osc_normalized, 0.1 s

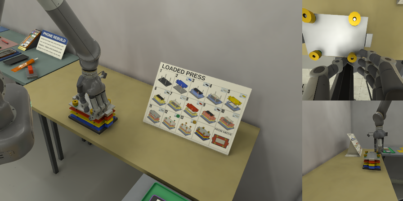R 380 222 118, -4 -3 -100, 56 -83 0, 31, tips 0 -28 175, 30 26 178, 0 26 178, -30 26 178. Base. Camera 231 -630 794, 37 72 -58, 91 -41 7

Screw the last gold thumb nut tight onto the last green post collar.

[0.010, -0.011, 0.004, -0.003, 0.004, 0.315, 0.59, 0.000, 0.000, 0.000, 0.000, 0.000, 0.000, 0.000, 0.000, 0.000, 0.000, 0.000, 0.000, 0.000, 0.000, 0.000]
